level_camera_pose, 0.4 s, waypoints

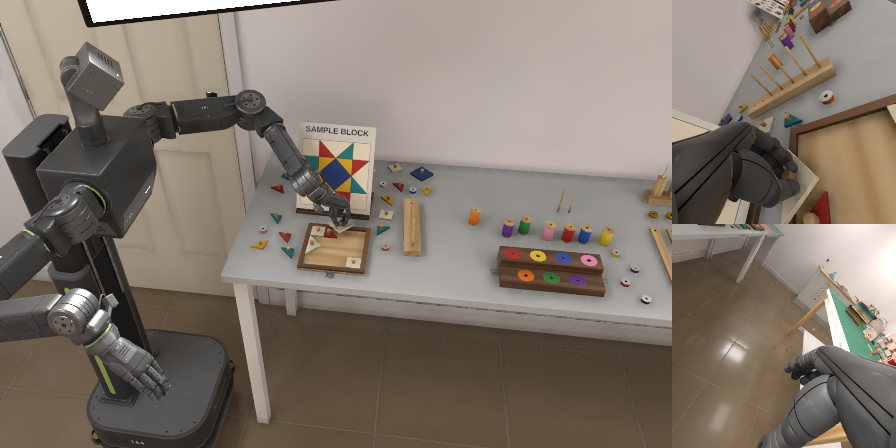R -389 980 678, 0 100 0, 93 0 -35, 81, tips 13 -10 103, 18 89 104, 3 90 105, -11 90 102, -24 88 86. L 0 1147 1352, 0 100 0, -92 0 -39, 5, tips 13 -32 105, 21 -49 105, 5 -49 105, -8 -35 50, -18 -34 46. Base. Camera 1200, -1 65 76, 100 1 0
R403745419500600500593500465081t500500500i500500500m500500500r500500500l500500500 L500787588500600500408500461005t500500500i500500500m500500500r500500500l500500500 B500500500

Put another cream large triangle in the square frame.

L500792588500600500407500463000t500494499i499503499m500503499l500499499
